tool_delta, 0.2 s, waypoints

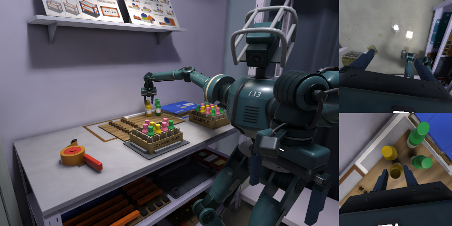R -157 391 1537, -6 95 31, 98 -1 20, 42. L 216 273 340, 0 100 0, -46 0 89, 110. Base. Camera 512, 0 29 96, 100 0 0

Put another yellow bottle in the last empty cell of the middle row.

R500500499500500500479 L500500500 B500500500
